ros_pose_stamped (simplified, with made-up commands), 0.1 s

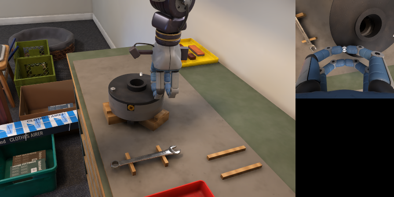R 873 147 105, -1 0 -100, 22 97 0, 7, tips 18 -12 131, 18 11 131, -18 5 130, -18 -6 130. Base. Camera 617 -377 483, 31 77 -56, 94 -35 4
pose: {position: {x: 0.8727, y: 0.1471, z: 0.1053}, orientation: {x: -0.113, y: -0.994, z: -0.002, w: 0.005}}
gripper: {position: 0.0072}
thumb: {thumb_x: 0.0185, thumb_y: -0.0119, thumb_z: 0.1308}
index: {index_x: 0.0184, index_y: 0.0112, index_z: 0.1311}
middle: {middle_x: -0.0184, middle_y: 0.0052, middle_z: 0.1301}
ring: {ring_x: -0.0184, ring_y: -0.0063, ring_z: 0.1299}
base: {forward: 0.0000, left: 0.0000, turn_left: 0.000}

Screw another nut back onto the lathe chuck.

pose: {position: {x: 0.8687, y: 0.1396, z: 0.1044}, orientation: {x: -0.346, y: -0.938, z: -0.003, w: 0.004}}
gripper: {position: 0.0000}
thumb: {thumb_x: 0.0185, thumb_y: -0.0052, thumb_z: 0.1273}
index: {index_x: 0.0184, index_y: -0.0004, index_z: 0.1245}
middle: {middle_x: -0.0184, middle_y: -0.0042, middle_z: 0.1245}
ring: {ring_x: -0.0184, ring_y: 0.0027, ring_z: 0.1244}
base: {forward: -0.0001, left: 0.0000, turn_left: 0.000}
